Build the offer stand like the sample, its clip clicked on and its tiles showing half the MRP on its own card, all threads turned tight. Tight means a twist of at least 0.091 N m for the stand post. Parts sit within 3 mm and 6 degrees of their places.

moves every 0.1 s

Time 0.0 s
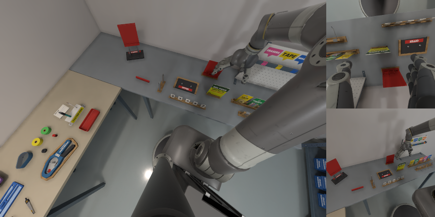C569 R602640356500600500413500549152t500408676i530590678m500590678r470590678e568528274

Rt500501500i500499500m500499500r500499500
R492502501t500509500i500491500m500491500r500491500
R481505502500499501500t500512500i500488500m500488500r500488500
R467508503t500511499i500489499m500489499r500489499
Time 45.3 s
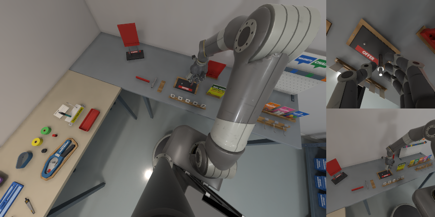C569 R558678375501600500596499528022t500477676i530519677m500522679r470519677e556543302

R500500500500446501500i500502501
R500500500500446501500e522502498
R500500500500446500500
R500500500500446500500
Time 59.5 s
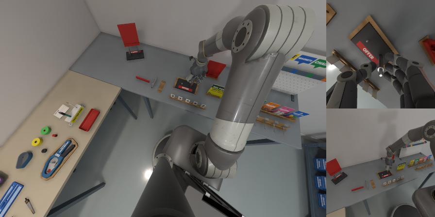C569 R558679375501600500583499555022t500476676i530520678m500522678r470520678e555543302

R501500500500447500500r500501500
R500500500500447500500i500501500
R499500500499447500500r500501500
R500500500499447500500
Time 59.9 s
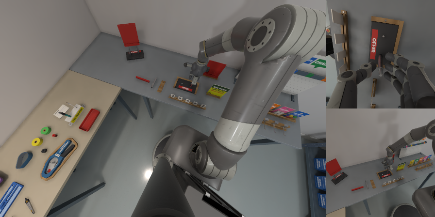C569 R558679375501600500516500599022t500476676i530521678m500522678r470521678e563544301

R500500500500447500500
R500500500500447500500
R500500500500447500500
R501500500499447500500
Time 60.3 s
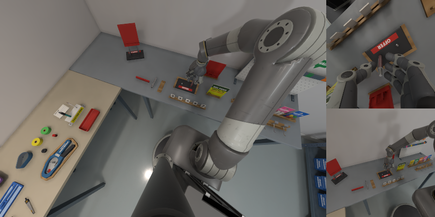C569 R558679375501600501438500579022t500476676i530521678m500522678r470522678e570545301

R501500499499447500500
R500500500500447500500
R500500500500447500500
R500500500500447500500
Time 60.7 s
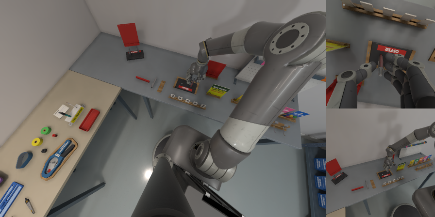C569 R558679375501600500400501508022t500476676i530521678m500522678r470522678e577547301

R500500500499448500500
R500500500499448500500
R500500500500449500500e518508499
R500500500500454500500
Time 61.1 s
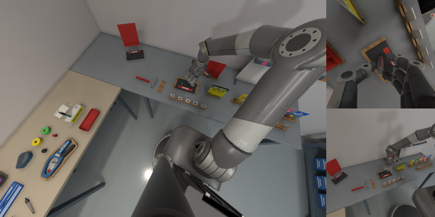C569 R558679375501600500425501434022t500476676i530521678m500522678r470522678e585551300

R500500500500460500500
R500500500500476500500
R500500500500492500500
hold
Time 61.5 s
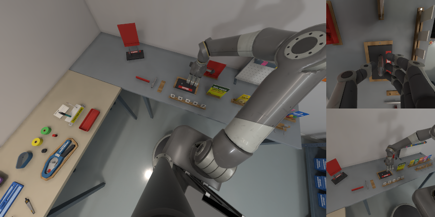C569 R558679375501600500456500410022t500476676i530521678m500522678r470522678e588552300

hold
R500500500500501500500t500505500i500495500m500494500r500495500
R500500500500502500500
R500500500500504500500t500505500i500495500m500494500r500495500
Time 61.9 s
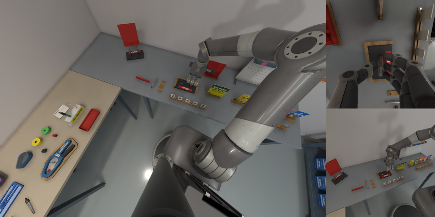C569 R558679375501600500454500411015t500480676i530518678m500518679r470518678e588552300

R500500500500505500500t500501500i500500499m500499500r500500499
R500500500500511500500t500504498i500499499m500497498r500499499
R500500500500520500500t500508497i500497499m500495498r500497499
R500500500500533500500t500510496i500496499m500494498r500496499
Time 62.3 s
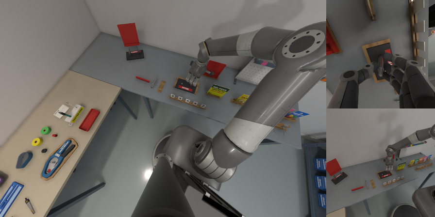C569 R558679375501600500439500421012t500482675i530516677m500517678r470516677e586552301

R500499499500544500500m500494498
R499499499500550500500t500509496i500497499m500492497r500497499
R499499499501553500500m500491497r500497499
R499499500501553500500t500509497
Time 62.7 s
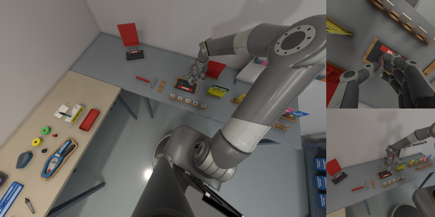C569 R558679375500600500400500494011t500483675i530512676m500517678r470512676e580548301

R499499500500553500500
R499499500500553500500i500499500
R499499500500553500500
R499499500500553500500i500499500
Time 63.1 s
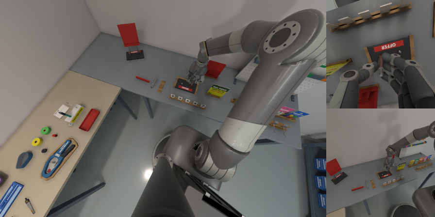C569 R558679375500600500427500569011t500483675i530511676m500517678r470511676e573546301

R499499501501552500500m500491497
R500499501501552500500
R500499501500553500500r500499500
R500500501500553500500i500499500
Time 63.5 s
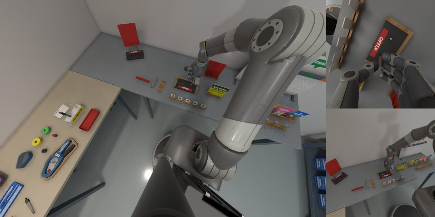C569 R558679375500600500500500600011t500483675i530511676m500517678r470511676e565544301

R500500501500553500500
R500499501500553500500
R500500501500552499500t500510496m500490497e486498501
R500500500500552499500
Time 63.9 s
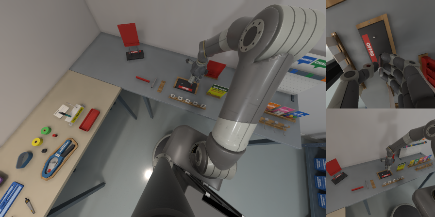C569 R558680375500600500566500575011t500483675i530510676m500517678r470510676e558544302

R501500500501553500500
R501500500501553500500
R501500500500552500500
R501500501500548500500
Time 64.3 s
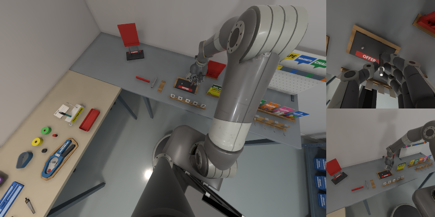C569 R558680375500600500600500495011t500483675i530510676m500518679r470510676e551543302

R501500501500541500500
R501500500500524500500
R501500499500508500500
hold
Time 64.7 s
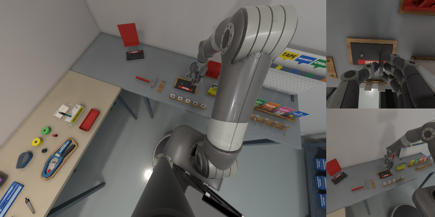C569 R558680375500600501594500465011t500484675i530510676m500518679r470510676e547544302

hold
R502500500499501500500t500512495i500498499m500487495r500498499
R502500500499503500500t500522490i500493497m500482493r500493497
R502500500500504500500t500529484i500489495m500477490r500489495
R502500500500507499500
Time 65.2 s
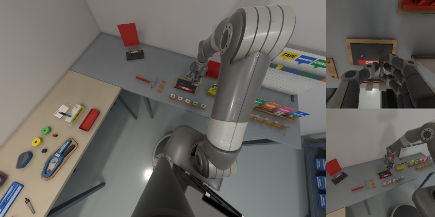C569 R558680375500600500593500463010t500485675i530506674m500518679r470506674e547544303

R503500500500513499500t500528485i500494498m500475490r500494498
R503499500500518500500
R504499499501523500500m500474489
R504499499501526500500m500473489
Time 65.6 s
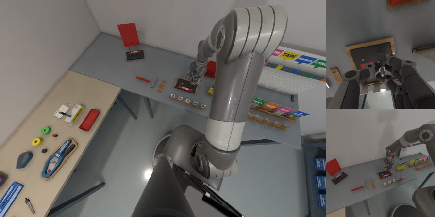C569 R557680375501600500580499440009t500487674i530498671m500519679r470499671e543544303

R504499499500527500500
R505499499500525500500
R505499499500520500500
R504499498500514501500
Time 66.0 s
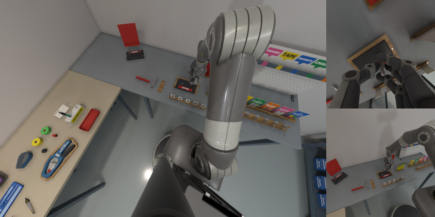C569 R558680375501600500556499417009t500487674i530498671m500519679r470498671e540545303

R505499498501508500500
hold
R505499498500501500500t500525486m500472488
hold
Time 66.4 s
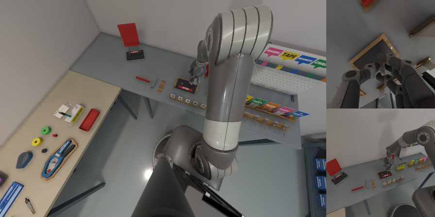C569 R558680375501600500549500413009t500487674i530498671m500519679r470498671e539545303

hold
Rt500513494m500485495
R504499498500502500500t500501500m500499500
Rt500499500i500502500m500501500r500502500
R503500498500502500500t500498499i500503500m500503499r500503500
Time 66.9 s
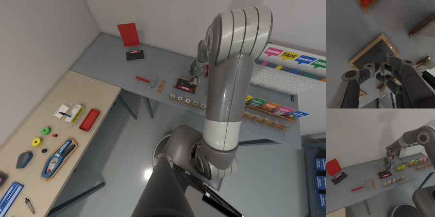C569 R558680375501600500547500412012t500485675i530498671m500520680r470498671e539545303

R502500499500502500500t500498499i500505500m500504499r500505500
R501499499500502500500t500494500i500513503m500506500r500513503
R501493499500500500500t500492500i500516505m500502500r500516505
R501486499500498500500t500491500i500516505m500499499r500515505
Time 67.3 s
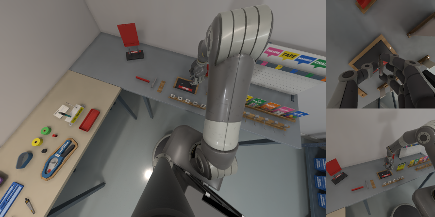C569 R558678375501600500545500411023t500479675i530510674m500525679r470510674e539544303

R500481500t500496501i500511504r500511504
R500479500500498500500i500507502
R500483500r500504502
R500487500t500501500i500502501
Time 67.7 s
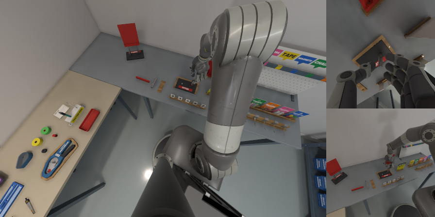C569 R558670375501600500548500412026t500474676i530521677m500523678r470521678e539541298

hold
R500498500r500501500
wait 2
Ri500501500r500501500
Rt500491504i500515504m500509503r500515504
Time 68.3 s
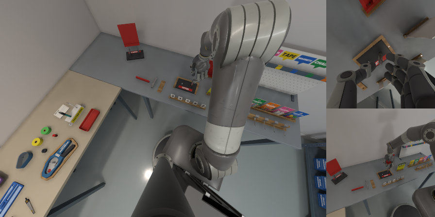C569 R558668375501600500548500412025t500475676i530522678m500523678r470523678e539540298

Rt500469507i500547505m500531506r500547505
Rt500447504i500576493m500553503r500576493
Rt500443497i500580477m500555497r500580477
Ri500556475m500538493r500555475
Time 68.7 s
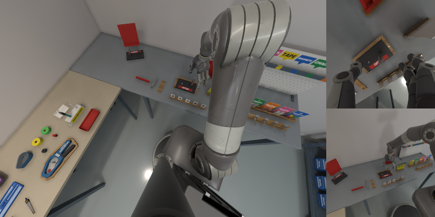C569 R558668375501600500548500412101t500439683i530582681m500563684r470582681e539540298

Rt500476493m500518495r500528483
Ri500511491r500511492
Rt500496498r500505496
R499498501t500503499m500496500
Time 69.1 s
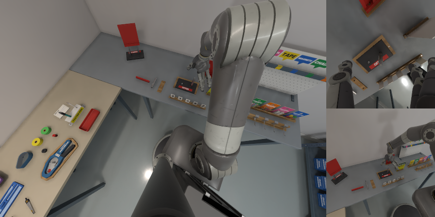C569 R558668375501600500548500412152t500408676i530623658m500591678r470624657e539540298

R493489502500498500500t500511500m500488500
R484481504500495500500t500511499
R470486507500492500500t500510499m500490499
R459498511500489500500t500508499m500490499
